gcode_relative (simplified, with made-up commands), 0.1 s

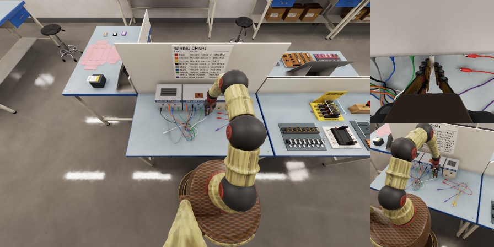R 666 -11 48, 2 0 -100, 1 -100 0, 11. Base. Head 0 63. Camera 44 192 1084, 45 0 -90, 0 -100 0

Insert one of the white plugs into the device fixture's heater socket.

G91 G1 X3.9 Y0.9 Z0.1 A0.0 B0.0 C0.0 S0.0
